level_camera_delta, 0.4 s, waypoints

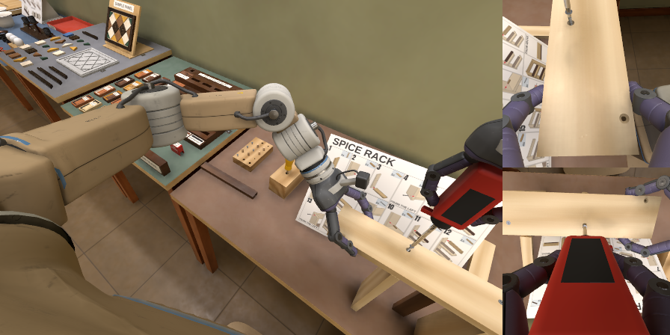R 297 303 193, -3 100 -1, -79 -1 62, 34, tips 0 -26 144, 0 25 145. L 219 451 231, 59 67 -45, -61 0 -79, 72, tips 0 45 146, 0 -44 146. Base. Camera 711, 0 74 67, 100 0 0

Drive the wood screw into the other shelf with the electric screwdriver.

R496509503502500503486t500540480i500448465 L501500500500500500485t500456486i500562472 B500500500
